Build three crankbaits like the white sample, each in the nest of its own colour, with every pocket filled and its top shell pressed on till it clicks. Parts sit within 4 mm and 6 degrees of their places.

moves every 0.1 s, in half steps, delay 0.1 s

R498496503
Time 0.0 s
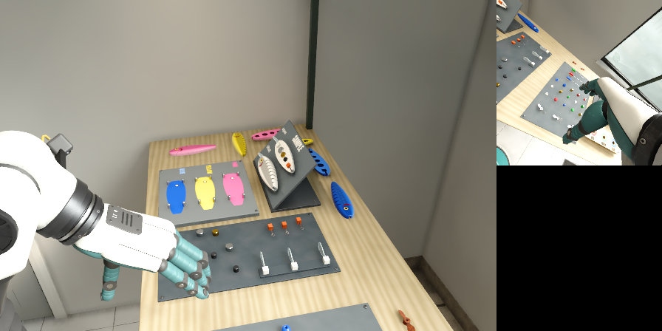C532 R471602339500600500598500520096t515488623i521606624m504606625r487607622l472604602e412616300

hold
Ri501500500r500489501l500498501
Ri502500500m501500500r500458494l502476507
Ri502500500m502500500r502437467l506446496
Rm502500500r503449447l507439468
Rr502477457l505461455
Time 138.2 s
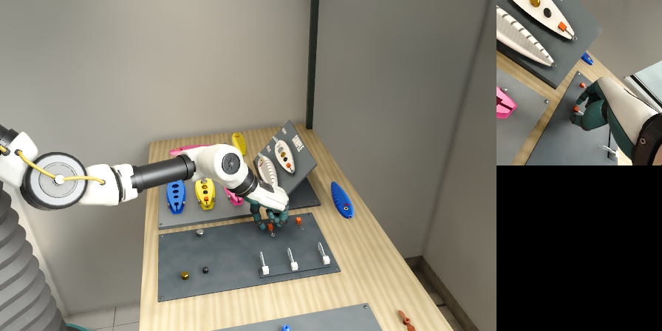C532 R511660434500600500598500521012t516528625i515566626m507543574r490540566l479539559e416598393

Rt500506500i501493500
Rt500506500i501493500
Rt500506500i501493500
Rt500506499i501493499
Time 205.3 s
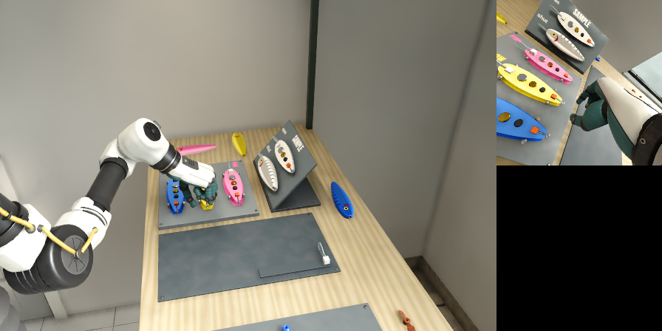C532 R473649442501600503598498518013t515527625i515567626m506543573r490540566l479540559e427611359

R595498442504498501500
R595498442504496501500
R595498442504496501500
R595496442504498501500
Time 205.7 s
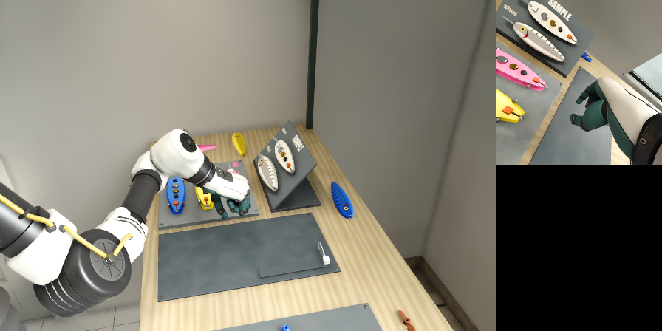C532 R495649430500600506598499520013t515527625i515567626m506544574r490540566l478539560e451599341

R595496442504498501500
R593496444504496501500
R592498443504496501500
R593498444504498501500
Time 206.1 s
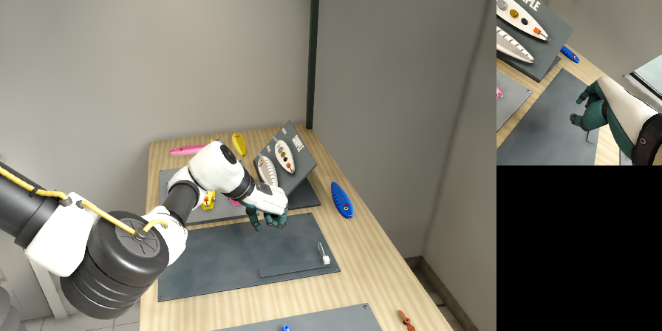C532 R514649419499600510597499522013t515527625i515567626m506544574r490540566l478539560e466581332

R593496444503498502500
R593496444503496502500
R585496448504496501500
R564496459
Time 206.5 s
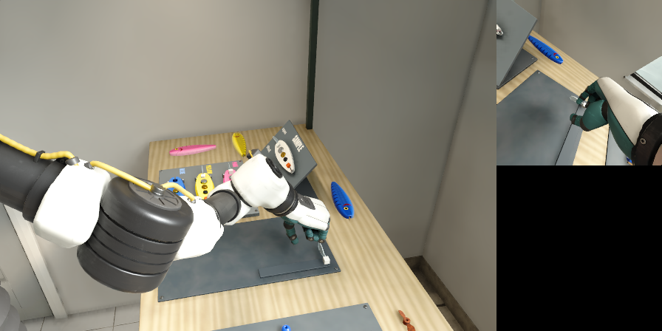C532 R531650409497599512597500524013t515527625i515567626m506544574r490540566l478539560e472571330

R540494473503500500500
hold
R502496497
hold
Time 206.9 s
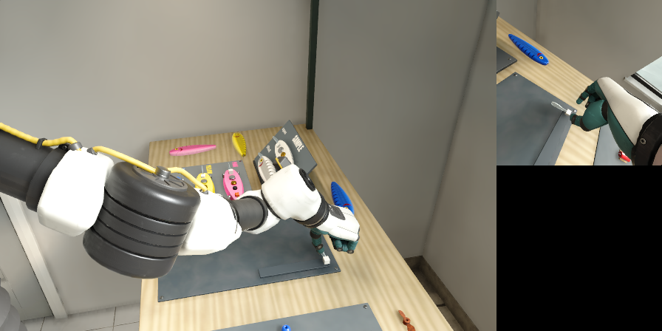C532 R541650403496599514597500525013t515527625i515567626m506544574r490540566l478539560e474567330

hold
hold
hold
R494494501
hold
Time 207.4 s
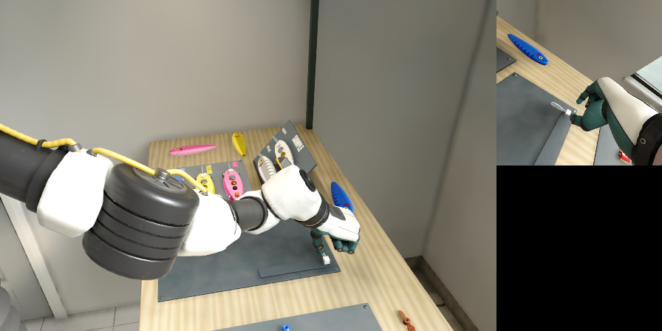C532 R541650404496599514597500525013t515527625i515567626m506544574r490540566l478539560e474568331

hold
hold
R496514502
R493530505500502500500
